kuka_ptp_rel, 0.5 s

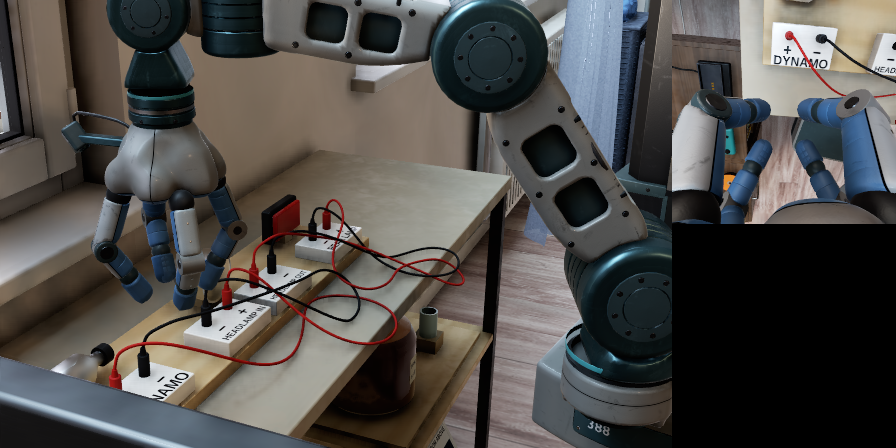R joints -4 63 27 64 -3 89 154, 455 -360 197, 0 0 -100, -87 49 0, 44, tips 0 -31 157, 31 0 158, 0 31 158, -31 0 158. Torso joints 436. Base. Camera 1024 228 576, -76 -53 -37, -57 82 0

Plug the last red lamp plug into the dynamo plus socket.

END
